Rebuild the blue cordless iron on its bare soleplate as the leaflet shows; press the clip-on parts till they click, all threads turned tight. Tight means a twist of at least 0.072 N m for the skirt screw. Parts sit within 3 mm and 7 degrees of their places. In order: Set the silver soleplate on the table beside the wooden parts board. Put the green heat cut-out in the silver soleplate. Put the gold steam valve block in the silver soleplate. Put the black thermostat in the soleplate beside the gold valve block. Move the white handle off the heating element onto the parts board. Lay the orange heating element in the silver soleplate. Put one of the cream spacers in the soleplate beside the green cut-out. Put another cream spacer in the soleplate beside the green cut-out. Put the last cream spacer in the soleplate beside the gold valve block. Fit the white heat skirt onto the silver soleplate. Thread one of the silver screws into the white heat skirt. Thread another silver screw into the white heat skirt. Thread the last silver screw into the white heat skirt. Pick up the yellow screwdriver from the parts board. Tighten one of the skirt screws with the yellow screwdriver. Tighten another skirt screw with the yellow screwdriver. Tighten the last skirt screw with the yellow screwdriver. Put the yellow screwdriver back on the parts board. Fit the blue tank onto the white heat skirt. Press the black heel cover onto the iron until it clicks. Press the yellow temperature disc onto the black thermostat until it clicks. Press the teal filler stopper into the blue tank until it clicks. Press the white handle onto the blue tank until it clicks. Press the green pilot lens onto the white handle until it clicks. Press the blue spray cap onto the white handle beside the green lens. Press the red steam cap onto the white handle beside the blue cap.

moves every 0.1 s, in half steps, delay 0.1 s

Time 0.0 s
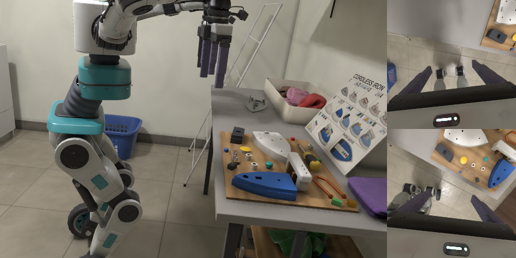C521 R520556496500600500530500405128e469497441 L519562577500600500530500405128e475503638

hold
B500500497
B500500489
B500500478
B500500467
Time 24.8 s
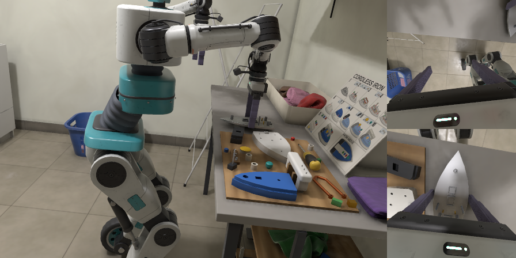C521 R569609560500600499504501600110e554515491 L511564635500600500520500402128e451523672

R498522499
R500508500
hold
hold
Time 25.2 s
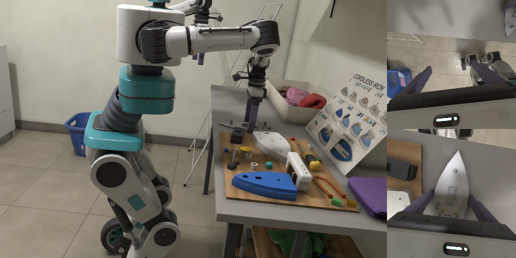C521 R569614559500600500504500600110e554518491 L511564635500600500520500402128e451523672

R500502500500500500514
hold
hold
hold
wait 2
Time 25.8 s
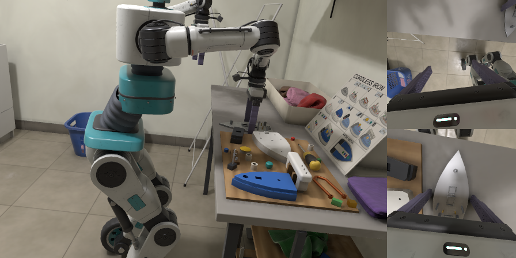C521 R569614559500600500504500600124e554518491 L511564635500600500520500402128e451523672

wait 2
R500468500
R501434498
R504410488500502500500
R507408472500504500500
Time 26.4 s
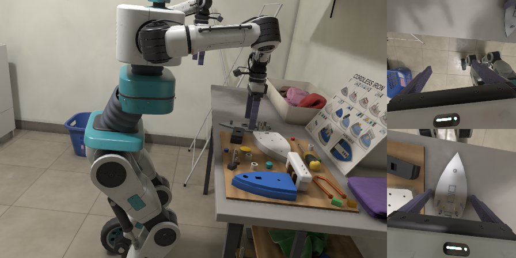C521 R569609560500600500504500600124e554514490 L511564635500600500520500402128e451523672

R516432439500506500500
R524464409499510502500
R528488395499512502500
R530498393499512502500
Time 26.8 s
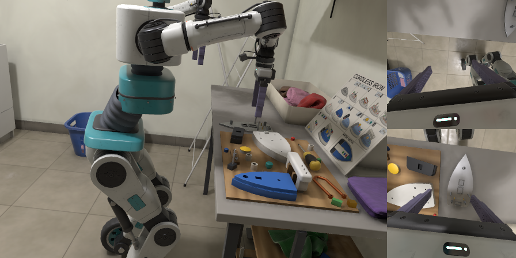C521 R573592547501600500509500600124e553506476 L511564635500600500520500402128e451523672

R530500393499512502500e485494413
R530500393499514502500e480494417
R530500393500514500500
R528500392498512499500
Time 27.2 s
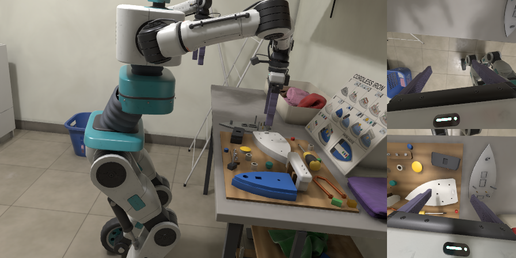C521 R579592523500600501518499598124e550505456 L511564635500600500520500402128e451524672

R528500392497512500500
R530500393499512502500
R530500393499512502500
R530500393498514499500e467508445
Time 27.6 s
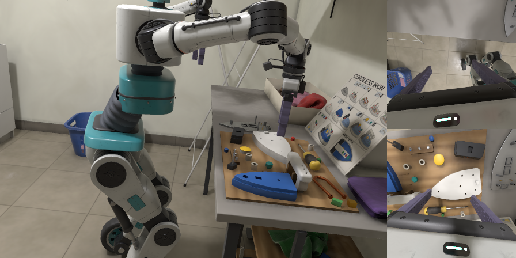C521 R585592502500600500527500596124e543507439 L511564635500600500520500402128e451524672

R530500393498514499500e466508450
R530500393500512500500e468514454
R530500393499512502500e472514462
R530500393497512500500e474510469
